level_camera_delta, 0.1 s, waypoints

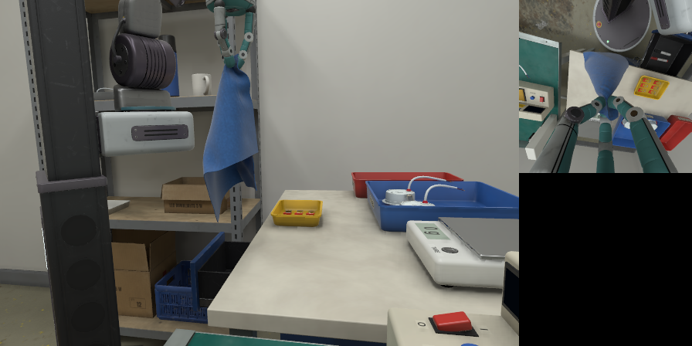R -41 -104 580, 0 100 0, 46 0 89, 0, tips 0 -6 125, 6 4 125, -6 3 127. Camera 987, 0 14 99, 100 3 0

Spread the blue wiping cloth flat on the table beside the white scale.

R427528440500531500557t500534472i463479455m541476452
